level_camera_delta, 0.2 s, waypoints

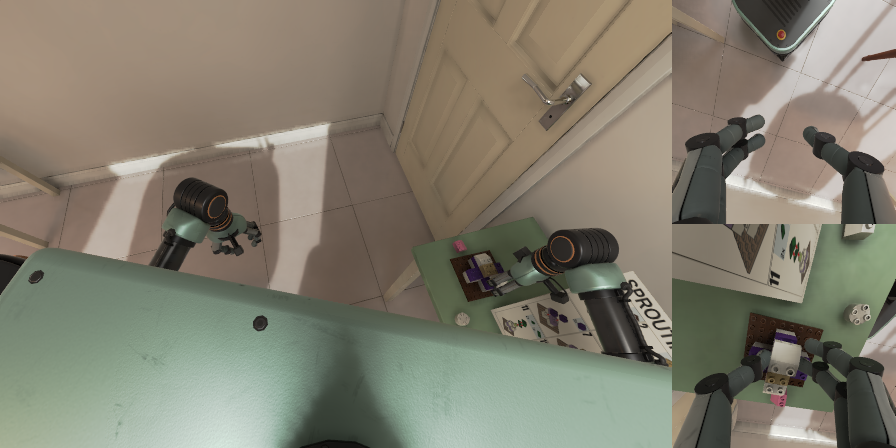R 429 672 162, -2 100 -1, -87 -2 -49, 30, tips 0 -22 146, 12 31 147, -12 21 147. L -254 664 257, 0 100 0, -86 0 -52, 42, tips 0 30 146, 12 -29 147, -12 -28 146. Base. Camera 1501, 0 90 43, 100 0 0

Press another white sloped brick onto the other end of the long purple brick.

R498510501500500499485t500508497i500500500m500487496 L500500500500500500500t500499500i500500500m500500500 B500500500
